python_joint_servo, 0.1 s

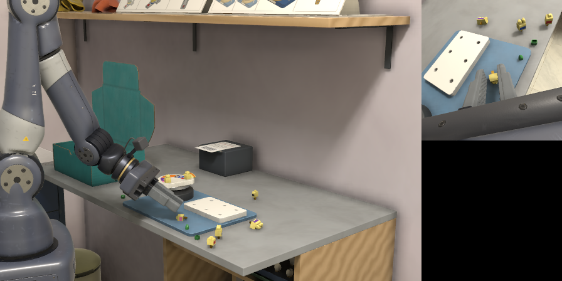R joints -4 14 141 -132 37 -21, 396 -77 46, 73 -40 -55, -48 -88 0, 19. Torso joints 478. Camera 72 -1333 480, 30 93 -22, 95 -31 0
arm.servo_j([-0.066, 0.248, 2.462, -2.311, 0.647, -0.374])
arm.gripper.move(0.019)
torso.move(0.478)

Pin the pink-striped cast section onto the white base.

arm.servo_j([-0.087, 0.303, 2.477, -2.359, 0.730, -0.305])
